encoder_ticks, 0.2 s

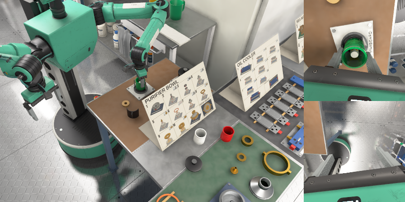R joints -6 125 19 103 127 -92 22, 465 -452 353, 0 0 -100, 0 -100 0, 110. L joints 97 33 -102 113 -88 81 -44, 507 99 74, 0 1 -100, -84 55 0, 57. Torso joints 566. Base. Camera 1162 -736 1115, -37 54 -75, 82 57 0
1985,3475,2260,3224,3492,1005,2294,110,3157,2424,885,3333,1048,2966,1545,57,566,0,0,2048

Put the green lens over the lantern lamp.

1985,3476,2260,3223,3493,1005,2294,110,3156,2425,883,3333,1046,2965,1545,68,566,0,0,2048
